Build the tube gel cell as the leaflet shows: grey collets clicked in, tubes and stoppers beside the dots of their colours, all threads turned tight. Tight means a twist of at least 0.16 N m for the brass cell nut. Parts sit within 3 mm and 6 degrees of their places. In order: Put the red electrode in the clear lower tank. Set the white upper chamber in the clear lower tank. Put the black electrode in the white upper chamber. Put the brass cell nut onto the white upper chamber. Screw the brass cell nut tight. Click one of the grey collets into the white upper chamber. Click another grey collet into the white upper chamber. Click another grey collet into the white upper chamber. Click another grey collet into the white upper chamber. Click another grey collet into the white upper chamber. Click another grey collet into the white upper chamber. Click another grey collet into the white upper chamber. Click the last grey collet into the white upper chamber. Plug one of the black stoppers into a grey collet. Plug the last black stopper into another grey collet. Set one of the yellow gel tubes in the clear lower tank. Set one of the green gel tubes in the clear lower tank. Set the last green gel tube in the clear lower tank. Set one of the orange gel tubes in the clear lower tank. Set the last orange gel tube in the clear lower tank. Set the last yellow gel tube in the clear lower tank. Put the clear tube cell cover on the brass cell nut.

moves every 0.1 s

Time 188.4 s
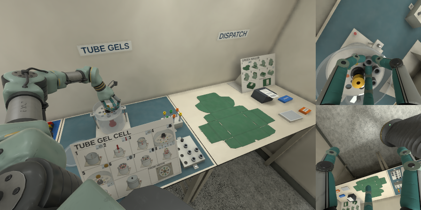C540 R636552227500600500416500554142t500418647i571541647m429541647e619514162 L433633402528596507596472494018t500518646i515492647m485492646e400555333 E533540

Lt500503500i503499500m497498500
Lt500503500i503499500
hold
hold
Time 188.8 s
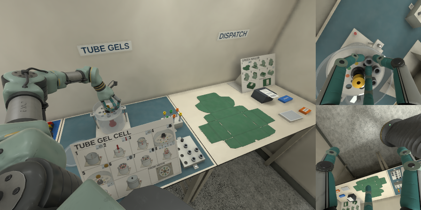C540 R636552227500600500416500554142t500418647i571541647m429541647e619514162 L433633402528596507596472494024t500520646i518491647m482490646e400555333 E533540

L501498498t500502500
Lt500502500
hold
L501496499t500502500
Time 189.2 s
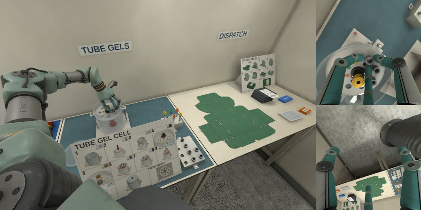C540 R636552227500600500416500554142t500418647i571541647m429541647e619514162 L433633402529596507596472494026t500522646i518490647m482490646e400555333 E533540

L501493499500500500500
L501490499
L500489499t500498501i495502500m503501501
L500490499500500502500t500497501
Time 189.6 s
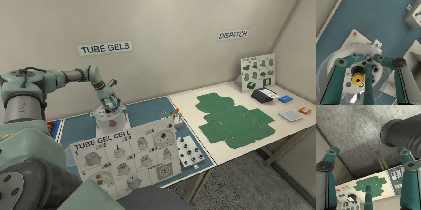C540 R636552227500600500416500554142t500418647i571541647m429541647e619514162 L434631402529596507596472494026t500522646i518490647m482490646e400554333 E533540

L500493499500500503500t500496500i495502499m504502500
L501495498500500505500t500495500i495503500m505503500
L501496498500500505500t500495500i495503500m505503500
L502495498500500505500t500495500m505503500
